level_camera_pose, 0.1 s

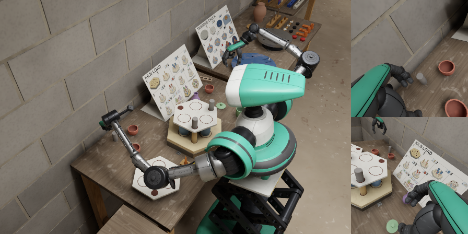R 304 1022 1509, -3 94 -34, -100 0 8, 42, tips 15 18 125, 23 75 126, 6 75 125, -10 40 66, -21 39 59. L -308 1150 1127, 14 99 7, 56 -2 -83, 55, tips 15 -11 124, 24 -82 125, 6 -82 125, -10 -40 66, -21 -39 60. Base. Camera 1322, -1 68 73, 100 1 0
R576755627497594466400500508042t500500500i500500500m500500500r500500500l500500500 L423788532514599507556498417055t500500500i500500500m500500500r500500500l500500500 B500500500

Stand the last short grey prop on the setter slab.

R576756627497594466400500508042r500500499 L419794541508600504560498420055r500499499
